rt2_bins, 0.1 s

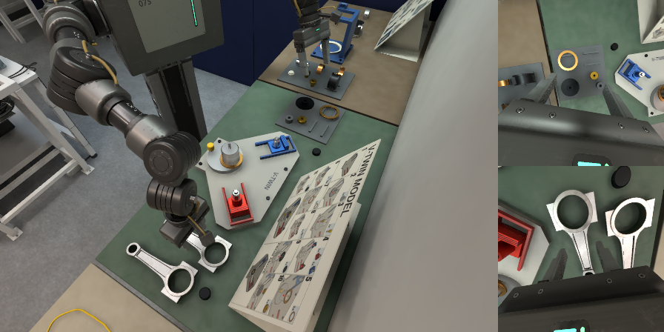R 685 -247 62, 0 0 -100, 42 -91 0, 55. L 451 335 198, 41 4 -91, 9 -100 0, 87. Base. Camera 984 -255 705, -51 31 -81, 55 84 -3

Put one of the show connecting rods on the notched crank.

0 128 128 121 128 128 128 128 128 128 128 128 128 128 52 128 128 128
